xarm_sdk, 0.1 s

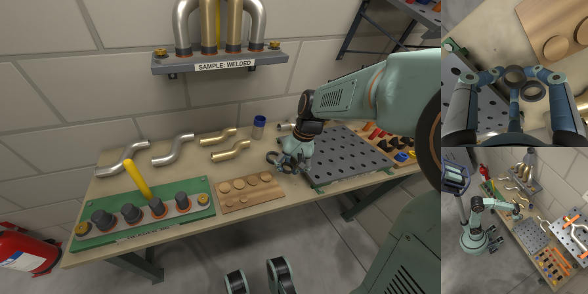R 396 -137 799, 1 0 -100, 86 51 1, 37, tips 0 -27 146, 23 13 146, -23 13 146. Base. Head -14 45. Camera 103 190 1259, 69 -18 -70, -25 -97 0
arm.set_servo_cartesian([395.6, -136.6, 798.7, 179.6, 0.2, 120.7])
arm.set_gripper_position(222)
arm.move_thumb(0.0, -27.3, 146.2)
arm.move_index(22.9, 12.9, 146.1)
arm.move_middle(-22.7, 12.9, 146.2)
base.move(0.0, 0.0, 0.0)
head.move(-14.4, 44.6)

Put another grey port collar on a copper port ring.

arm.set_servo_cartesian([391.6, -94.5, 819.1, 179.7, 0.0, 123.5])
arm.set_gripper_position(133)
arm.move_thumb(0.0, -13.8, 141.2)
arm.move_index(5.9, 3.4, 138.6)
arm.move_middle(-5.7, 3.4, 138.7)
base.move(0.0, 0.1, 0.0)
